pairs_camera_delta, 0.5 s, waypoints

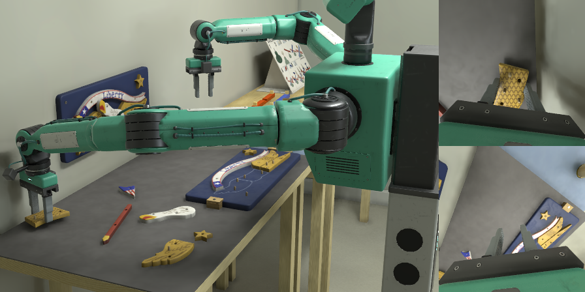R -53 -178 2139, 1 95 30, 95 -10 30, 36. L -474 183 1689, 1 95 30, -75 -20 64, 51. Base. Camera 715, 0 -95 -31

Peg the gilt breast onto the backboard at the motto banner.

R: position x=+0 y=+0 z=+0 | L: position x=+66 y=-77 z=+13 rotation rx=+0.1 ry=+18.5 rz=+5.6 grip=-9 | base forward=+0 left=+0 turn_left=+0.0
